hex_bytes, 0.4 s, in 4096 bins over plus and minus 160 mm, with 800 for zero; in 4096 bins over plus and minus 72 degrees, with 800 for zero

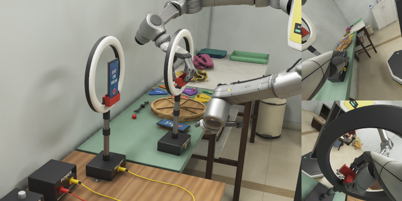R 135 407 1434, 9 99 -11, 90 -13 -42, 37, tips 14 23 134, 25 76 135, 6 77 135, -11 77 131. L 243 629 1296, -1 99 16, 3 16 -99, 39, tips 31 -105 101, 29 -155 105, 5 -166 110, -19 -157 105. Base. Camera 1490, 1 33 94, 100 -4 0

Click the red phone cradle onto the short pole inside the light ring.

8087FB840800800800C968008008008008008008008008008008008008008008008008008009DF800800800800800800800800800800800800800800800
